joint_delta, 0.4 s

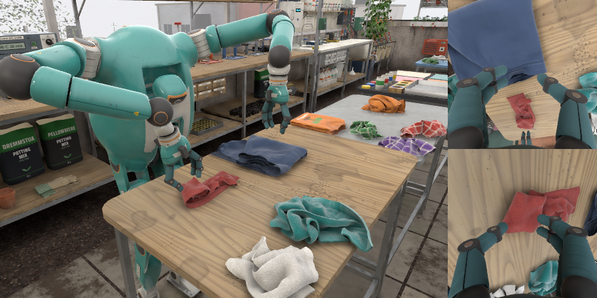R joints 82 67 -86 114 95 -54 -33, 398 -140 872, -2 33 -94, -6 94 33, 48, tips 0 -33 146, 12 32 147, -12 32 147. L joints 103 68 -98 109 -79 71 44, 440 221 952, 0 0 -100, 97 -23 0, 49, tips 0 34 146, 12 -33 147, -12 -32 147. Torso joints 482. Base. Camera 1054 -641 1317, -65 65 -39, 71 71 -1

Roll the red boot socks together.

R502492496498490495510501t500501500i500500500m500501500 L500500500500500500500501t500500500i500500500m500500500 B500500500
